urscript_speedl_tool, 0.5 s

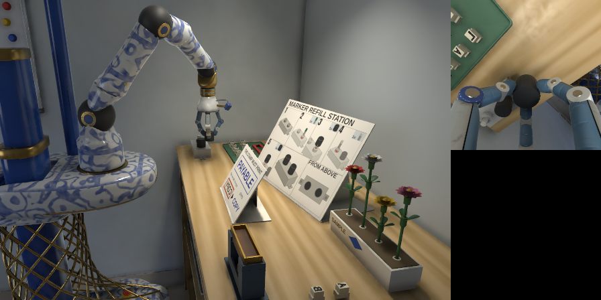R -66 365 1324, 1 100 0, -87 1 -48, 32, tips 0 -24 146, 22 12 146, -19 11 146. Base. Camera 488, 0 31 95, 100 0 0

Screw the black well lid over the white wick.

speedl(in_tool([-0.241, -0.054, -0.008, 0.00, 0.01, -1.33]), a=5)
rq_move(225)
set_thumb([0.000, 0.000, 0.000])
set_index([0.000, 0.000, 0.000])
set_middle([0.000, 0.000, 0.002])
set_base([0.000, 0.000, 0.000])
